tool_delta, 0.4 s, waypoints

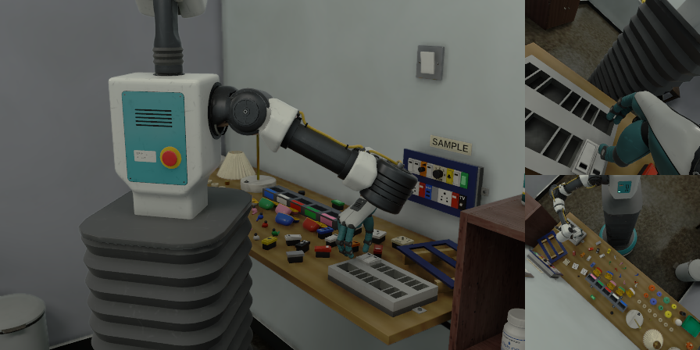R 243 603 1411, 1 100 0, -85 0 -53, 41, tips 15 18 124, 24 73 125, 6 74 125, -10 40 66, -21 39 60. Base. Camera 682, 0 27 96, 100 1 0

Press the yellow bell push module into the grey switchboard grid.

R466519488500500512494t500507499i500497499m500497499r500501500l500500500 B500500500
